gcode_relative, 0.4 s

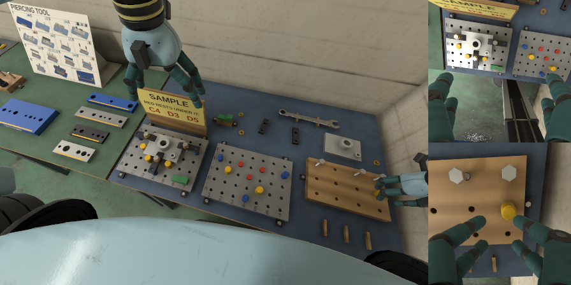R 318 -510 85, 0 0 -100, -17 -98 0, 33, tips 19 -25 131, 19 25 131, -19 24 131, -19 -24 131. L 362 141 376, 0 0 -100, 0 -100 0, 112, tips 19 66 131, 19 -66 131, -19 -66 131, -19 66 131. Base. Camera 118 8 634, 48 7 -87, 15 -99 0

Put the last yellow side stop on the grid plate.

T1 G91 G1 X-0.2 Y-7.8 Z-4.5 A0.0 B0.1 C-0.4 S33.1
